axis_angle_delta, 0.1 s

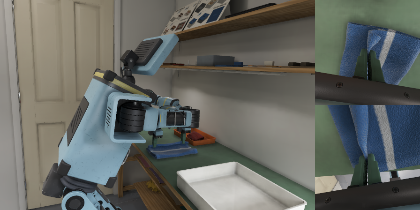R 339 176 851, -1 15 -99, 1 -99 -15, 4. L 552 178 851, 0 -2 -100, 2 -100 2, 4. Base. Camera -183 -1039 1341, 40 90 -17, 92 -40 4

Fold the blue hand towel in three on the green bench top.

right position: -0.1 0.9 -1.6; rotation: 0.99 0.11 0.00 3.0; gripper: 0.0
left position: 0.0 1.1 -1.5; rotation: -0.32 -0.64 -0.70 0.1; gripper: 0.0
